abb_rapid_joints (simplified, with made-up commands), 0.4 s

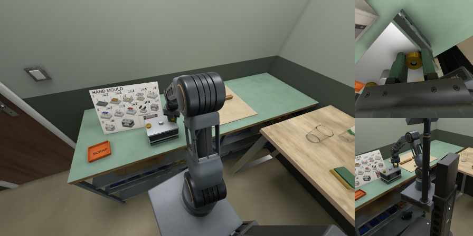R joints 11 19 113 0 48 28, 464 -80 132, 0 0 -100, -63 -78 0, 29. Torso joints 529. Base. Head -28 48. Camera 9 130 696, 59 -32 -74, -47 -88 0
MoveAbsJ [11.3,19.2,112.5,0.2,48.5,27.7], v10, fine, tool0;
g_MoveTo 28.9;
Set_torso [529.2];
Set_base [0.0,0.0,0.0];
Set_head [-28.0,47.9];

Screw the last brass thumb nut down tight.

MoveAbsJ [11.4,19.3,112.2,0.6,48.8,81.8], v10, fine, tool0;
g_MoveTo 19.9;
